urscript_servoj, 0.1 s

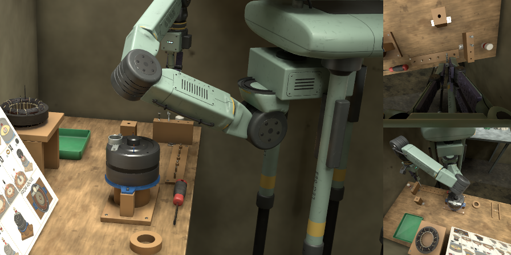R joints -4 110 52 120 53 109 -94, 371 -283 233, 0 -2 -100, -56 -83 1, 8. Torso joints 598. Base. Camera 954 1372 768, -34 -87 -36, -94 34 6
servoj([-0.0765, 1.9202, 0.9145, 2.0867, 0.9172, 1.8942, -1.6485])
rq_move(238)
set_torso([0.598])
set_base([0.000, 0.000, 0.0000])

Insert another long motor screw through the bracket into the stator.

servoj([-0.2426, 1.9251, 0.8582, 2.0914, 0.8680, 1.9362, -1.4172])
rq_move(255)
set_base([0.000, 0.000, -0.0002])
